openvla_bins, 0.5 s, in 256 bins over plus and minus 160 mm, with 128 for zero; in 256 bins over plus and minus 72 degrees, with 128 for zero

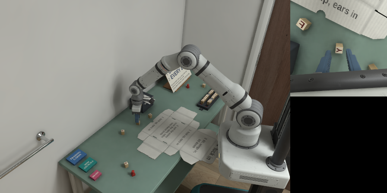R -46 133 1643, 0 81 58, -12 58 -81, 34. Base. Camera 1123, 1 -81 -59

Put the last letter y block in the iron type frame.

128 137 134 128 128 128 78 128 128 128
